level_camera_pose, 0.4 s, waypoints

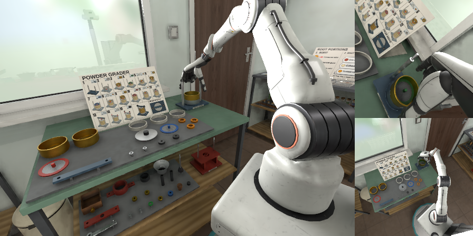R 81 271 1016, 1 100 7, -89 -3 45, 100, tips 21 -16 175, 21 149 176, 9 62 106, -14 57 94, -31 55 84. Base. Camera 392, -2 43 90, 100 6 0
R520568504501600507411497545100t500500500i500500500m500500500r500500500l500500500 B500500500

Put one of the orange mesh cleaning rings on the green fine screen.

R523563500501600507411497545084t500512501i500488501m500500499
